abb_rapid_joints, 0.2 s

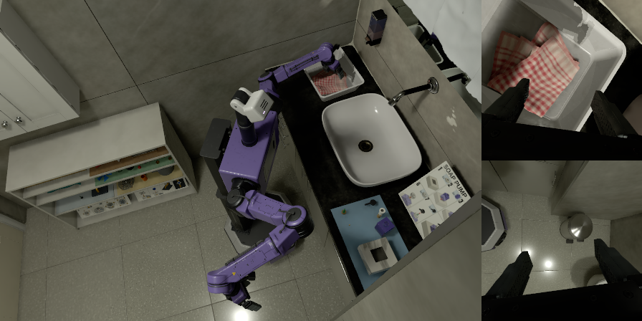R joints 117 9 -103 126 -142 125 135, 192 -569 321, 44 1 -90, 65 -70 30, 94. L joints 144 127 58 90 -91 -101 -122, 314 730 148, 27 20 -94, 83 -54 13, 94. Torso joints 798. Base. Camera 393 -696 1705, -25 43 -87, 95 27 -14
T_ROB_R: MoveAbsJ [116.6,8.7,-102.8,125.5,-142.3,124.9,135.4], vmax, fine, tool0;
T_ROB_R: g_MoveTo 94.0;
T_ROB_L: MoveAbsJ [143.7,127.0,58.1,90.0,-90.6,-100.6,-122.4], vmax, fine, tool0;
T_ROB_L: g_MoveTo 94.0;
Set_torso [798.4];
Set_base [0.0,0.0,0.0];

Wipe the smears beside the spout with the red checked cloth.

T_ROB_R: MoveAbsJ [116.5,8.8,-102.8,125.5,-142.2,124.9,135.4], vmax, fine, tool0;
T_ROB_L: MoveAbsJ [143.0,129.7,60.2,89.3,-96.8,-101.5,-128.2], vmax, fine, tool0;
